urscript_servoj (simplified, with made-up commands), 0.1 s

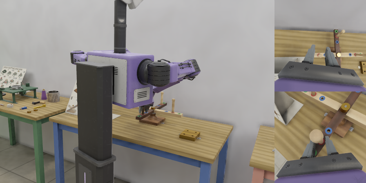R joints 93 0 59 96 42 39 52, 425 178 127, 30 52 -80, 87 -49 0, 35. L joints 102 83 82 113 49 77 19, 559 401 326, 57 6 -82, 11 -99 0, 36. Torso joints 832. Base. Camera -805 -974 636, 69 69 -22, 71 -71 3
right: servoj([1.6184, -0.0044, 1.0358, 1.6690, 0.7304, 0.6842, 0.9063])
right: rq_move(159)
left: servoj([1.7863, 1.4411, 1.4264, 1.9689, 0.8588, 1.3432, 0.3351])
left: rq_move(159)
set_torso([0.832])
set_base([0.000, 0.000, 0.0000])

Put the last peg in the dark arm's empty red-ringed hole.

right: servoj([1.6194, -0.0037, 1.0370, 1.6667, 0.7416, 0.6794, 0.9002])
right: rq_move(157)
left: servoj([1.7857, 1.4399, 1.4259, 1.9674, 0.8591, 1.3420, 0.3355])
set_base([0.000, 0.000, 0.0001])
